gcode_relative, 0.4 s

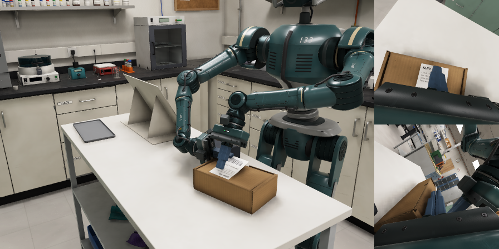R 453 -8 96, -11 99 0, 21 2 98, 0. L 539 27 106, 50 4 -87, 6 -100 -1, 0. Base. Camera 1242 634 555, -65 -69 -32, -73 69 -3

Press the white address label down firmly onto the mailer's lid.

T1 G91 G1 X-0.2 Y-0.4 Z0.0 A0.0 B0.2 C0.0 S0.2
T2 G91 G1 X0.2 Y0.2 Z-19.4
